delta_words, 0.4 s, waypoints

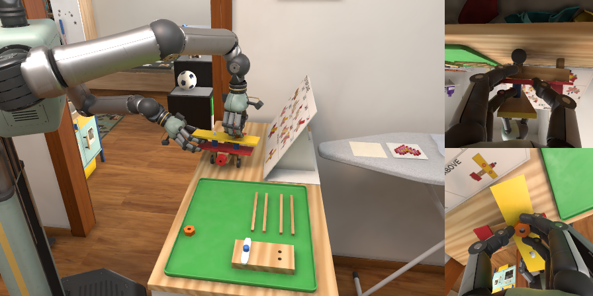R 46 516 1093, 0 100 -1, -53 -1 -85, 23, tips 0 -16 143, 23 10 143, 0 25 147, -23 11 144. L -87 581 1131, 82 51 -26, 30 0 95, 48, tips 0 31 145, 23 -10 143, 0 -35 147, -23 -9 143. Base. Camera 659, -1 47 88, 100 1 0

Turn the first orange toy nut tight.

R up 1 near 1 cw 50 close 14t500516493i500498500m500479494r500497499 L right 0 tipaway 1 ccw 1 close 15t500481495i500499500m500529492r500499500 B500500500
